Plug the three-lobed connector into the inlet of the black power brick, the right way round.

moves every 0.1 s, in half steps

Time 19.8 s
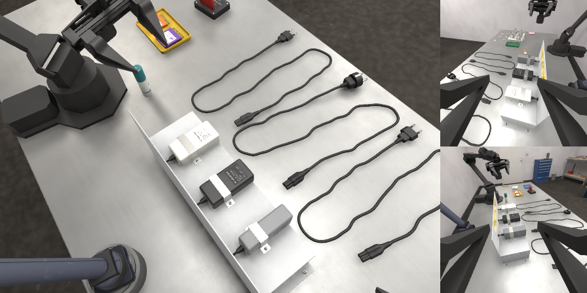C562 R525590250457538582588499547066 L466590340572541444437506423066

R501490502503500498500 L502490499499500498500
L515492497513508494500
L533496492536522485500
L556496486562540474500
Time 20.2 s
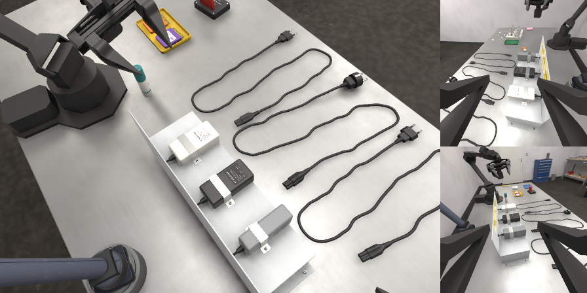C562 R525590250457538582588499547066 L469591339569545444432517429066

L572496482583558462500
L583500479593574455500
L588504476595584452500
L590508475591590452500
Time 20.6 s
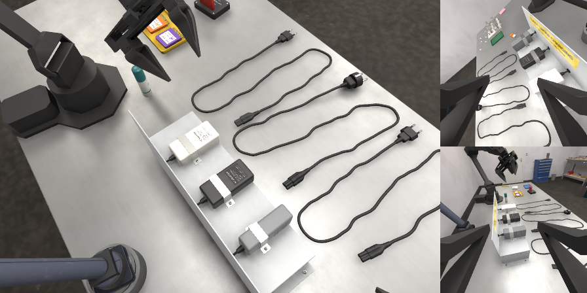C562 R525590250457538582588499547066 L481594336558560445422560484066

L589510471585596451500
L589512468581600449500
L588516466577604450500
L588520466570606450500
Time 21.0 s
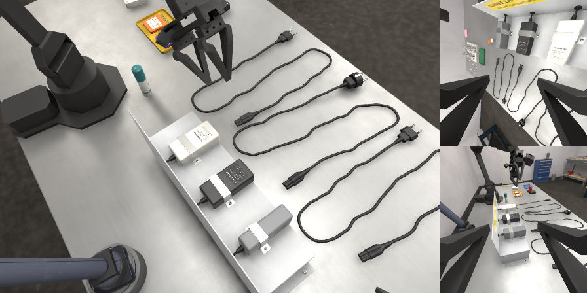C562 R525590250457538582588499547066 L495598331544572447454569556066

L587522467567610449500
L584526467563612450500
L584530467558614450500
L579534467554616451500
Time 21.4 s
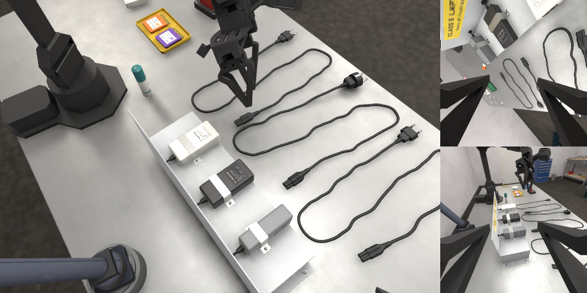C562 R525590250457538582588499547066 L509605327531581451521545587066

L579538470551620450500
L576542470548622453500
L572546467544622455500
L567548466540624456500
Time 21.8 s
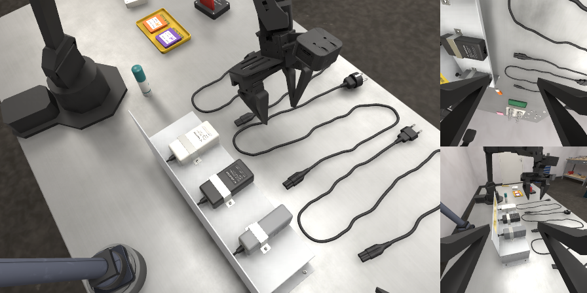C562 R525590250457538582588499547066 L520615323519588457583509555066

L561552465537626458500
L557556466533628460500
L551560468530630462500
L540566470528630466500
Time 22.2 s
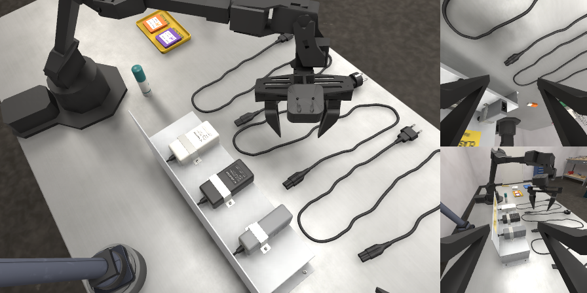C562 R525590250457538582588499547066 L529627318508593464597484481066

L532572473526630470500
L521574478520616476500
L511572480517596486500
L505558482510564493500
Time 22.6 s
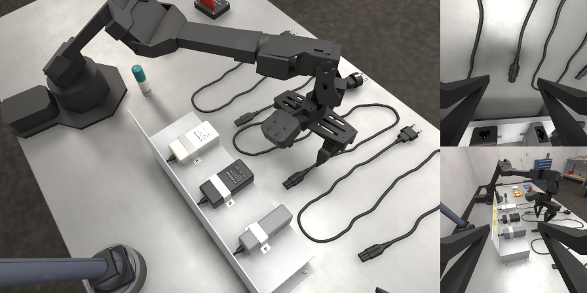C562 R525590250457538582588499547066 L531642315498597474563481425066

L503542486506534498500
L502522489
L504502492501504497500
hold
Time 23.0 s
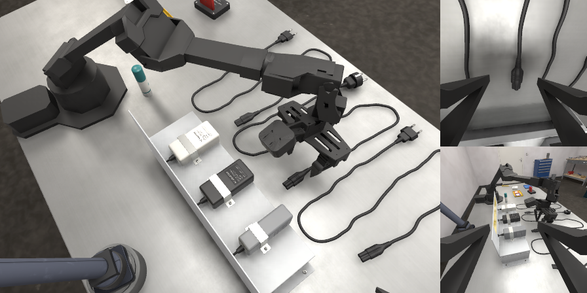C562 R525590250457538582588499547066 L531648314494597477556484419066

hold
hold
L505486494499500496484
L503500486502498496500
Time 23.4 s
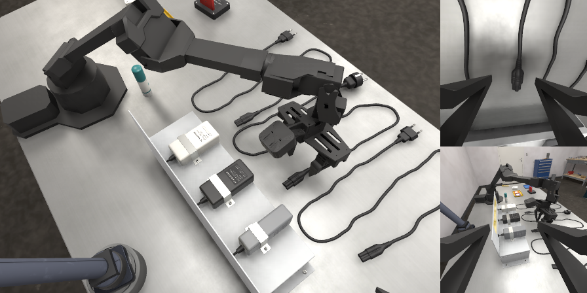C562 R525590250457538582588499547066 L531649314494597477556485419055

L500518478505496497474
L496536473508496497500
L494544473509496499500
L494538480
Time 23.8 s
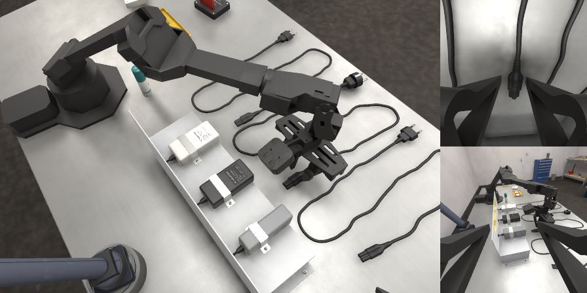C562 R525590250457538582588499547066 L530656311494598482558488420034

L499526488503500498500
hold
L503508498
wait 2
L503508498501504497465
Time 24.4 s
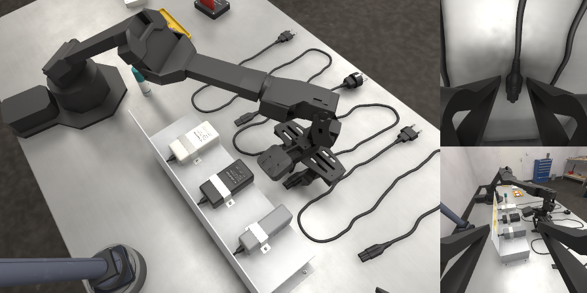C562 R525590250457538582588499547066 L530657310494598482559489420035

hold
hold
L504506495
hold
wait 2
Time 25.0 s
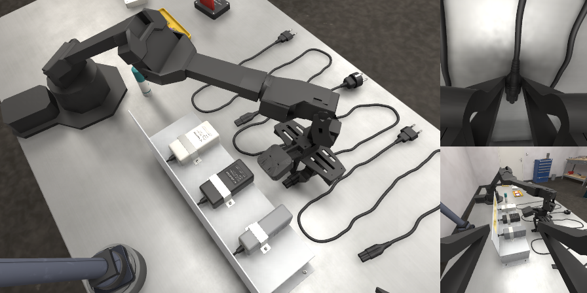C562 R525590250457538582588499547066 L530657310494598483559489420021

hold
L506464498498500497500
L505424504497496495500
L495394511
L484374519495494493500
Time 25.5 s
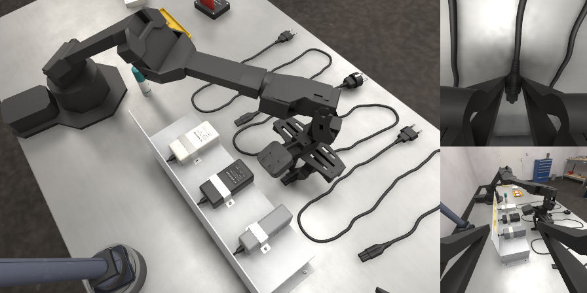C562 R525590250457538582588499547066 L529653311492598484560491421021

L469362526494496492500
L454374529
L446402520
L447424507495498493500
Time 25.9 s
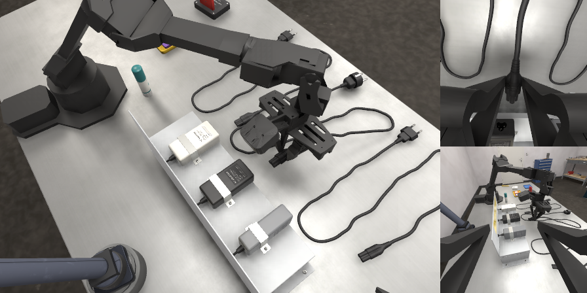C562 R525590250457538582588499547066 L521640316493598483562491422021

L457446493495498493500
L466456482
L478462481
L487462485
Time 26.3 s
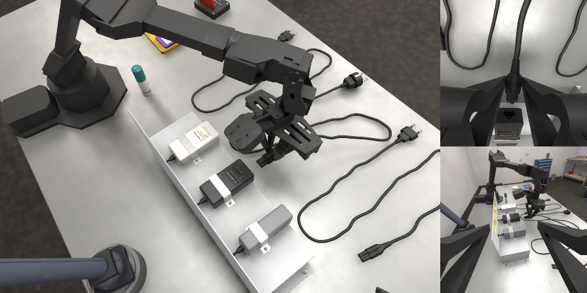C562 R525590250457538582588499547066 L515639315492598483562491422021

hold
L500460493
hold
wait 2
L494454492495498489500
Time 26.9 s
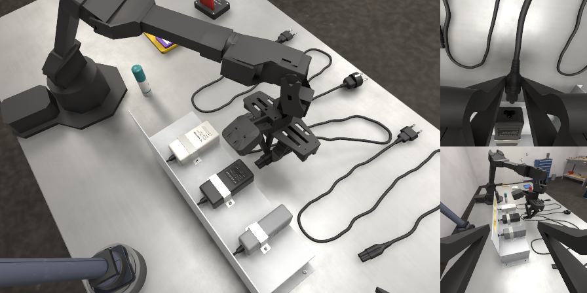C562 R525590250457538582588499547066 L515639314492598483562491422021

L486450490494498485500
L482448488
L484450487494500485500
L488456489
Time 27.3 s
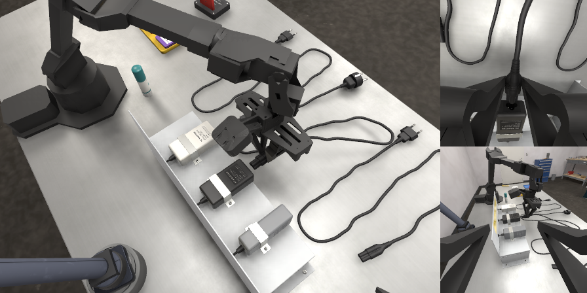C562 R525590250457538582588499547066 L512637313496598482562488422021

L493460490
hold
hold
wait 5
L497462492495500493500
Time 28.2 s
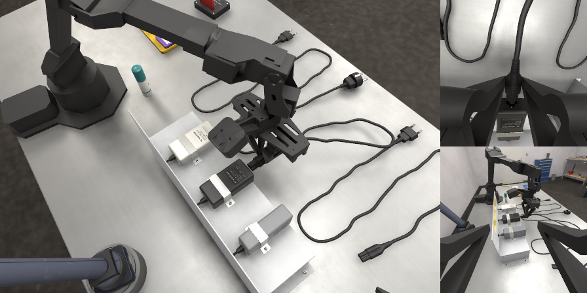C562 R525590250457538582588499547066 L511637313497598482562488422021

L493462490
L491462487494502495500
L491462484
L492460481
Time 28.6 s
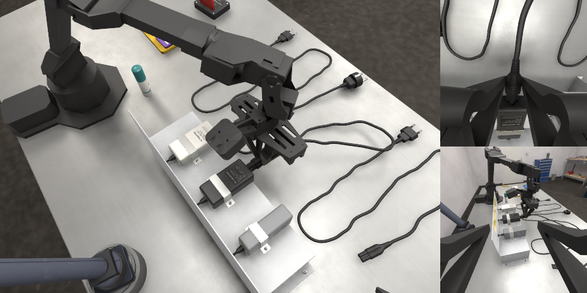C562 R525590250457538582588499547066 L510637311496598482561488422021

L491460480495502493500
L488460479
L486462476494504495500
L482462471
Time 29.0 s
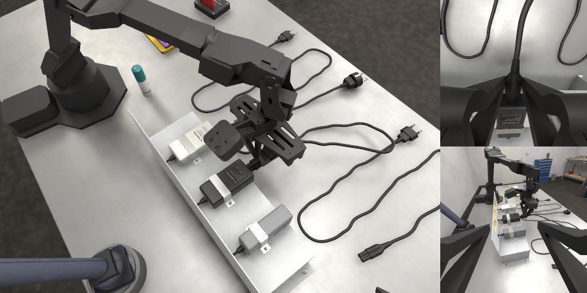C562 R525590250457538582588499547066 L509637311496598482561488422021

L481462469
L481462469
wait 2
L470464453494510495500
L455464434493514497500
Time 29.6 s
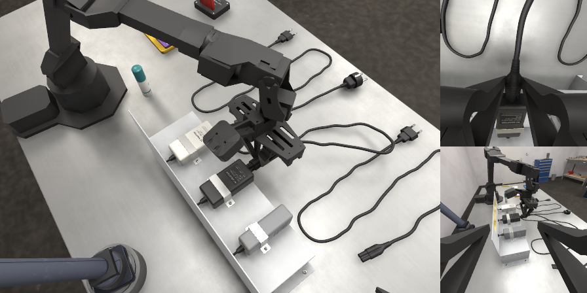C562 R525590250457538582588499547066 L509637311496598482562488422021

L434464414492520498500
L411464391489524502500
L389464370488528503500
L373464354487532506500
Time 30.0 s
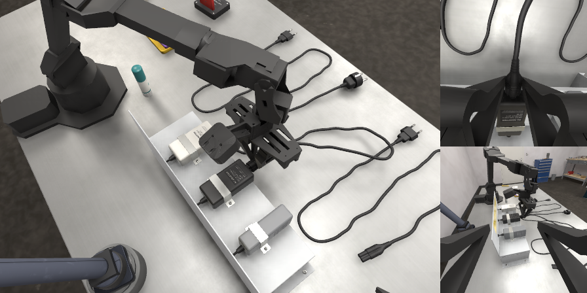C562 R525590250457538582588499547066 L508637309496598482562488422021

L389464370488530503500
L413466395489524502500
L438464421490518500500
L456464440492512498500
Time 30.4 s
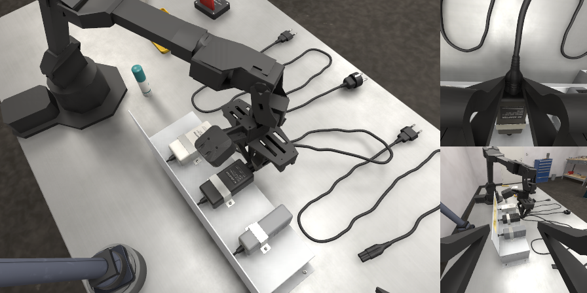C562 R525590250457538582588499547066 L506637308496598482561488421021

L462464444492512496500
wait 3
L479470466495506496500
L495474486495502496500
L511474505497498495500
L522474521498496494500
L524474525498494494500
hold
hold
L515474511498496494500
L507476503497500495525
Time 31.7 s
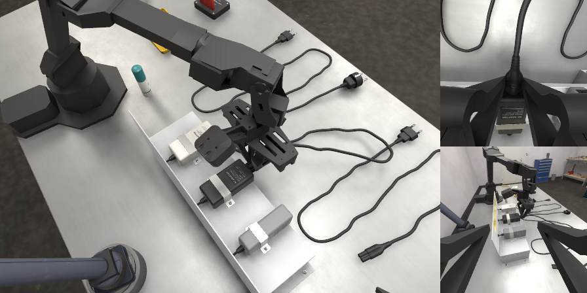C562 R525590250457538582588499547066 L506637309496598482561488421021

L504476499
hold
hold
hold
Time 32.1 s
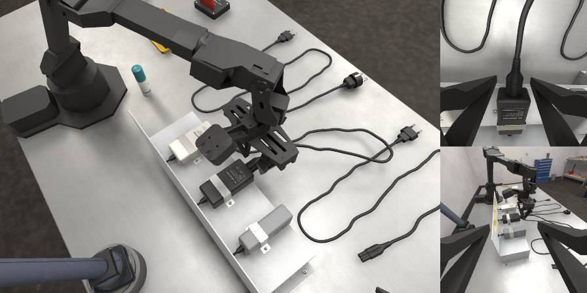C562 R525590250457538582588499547066 L507637309496598482561488422046

hold
L502470496497500495520
L506444501495500493500
L512412506496500491500
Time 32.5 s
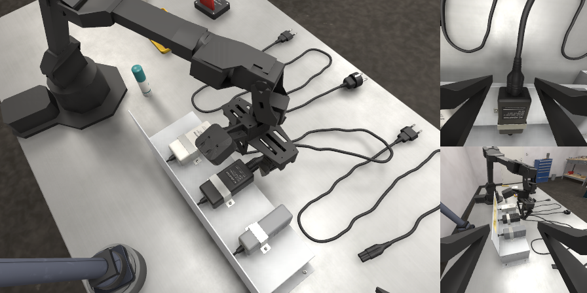C562 R525590250457538582588499547066 L506636309495598482561489421062

L520384515495500489500
L530372526
L539388536495500493500
L544412540498500497500
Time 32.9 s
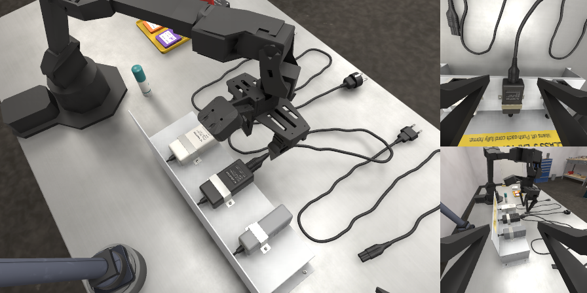C562 R525590250457538582588499547066 L510622313497598482560487421066

L541436535
L531460525
hold
hold
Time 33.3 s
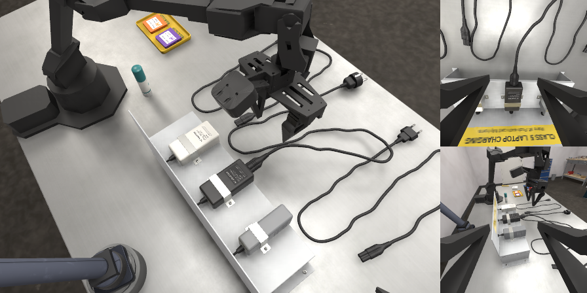C562 R525590250457538582588499547066 L514618318496598482561489422066

L506480498
hold
hold
L503484498
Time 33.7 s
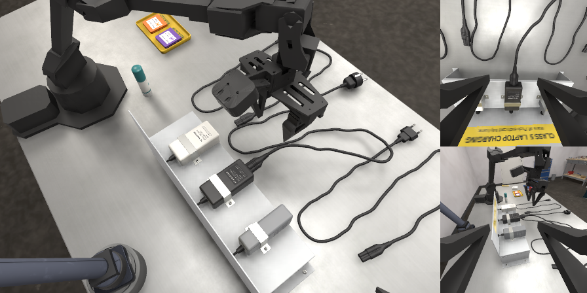C562 R525590250457538582588499547066 L515617318496598482561488421066

hold
hold
hold
hold
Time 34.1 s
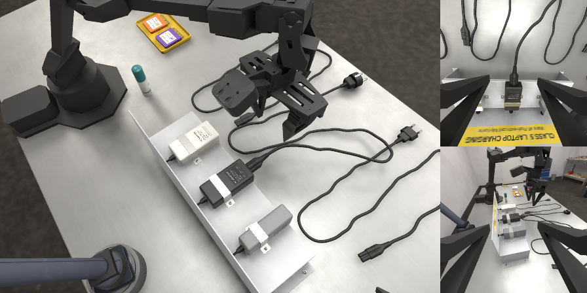C562 R525590250457538582588499547066 L515617318496598482561488421066

hold
hold
hold
hold
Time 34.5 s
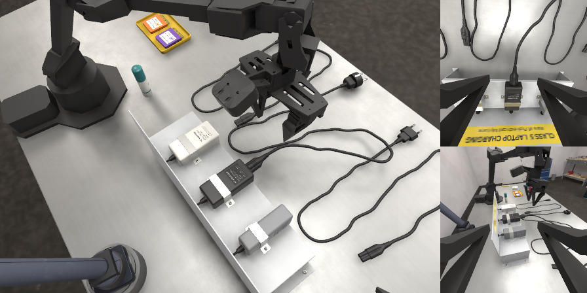C562 R525590250457538582588499547066 L515617318496598482561488421066

done
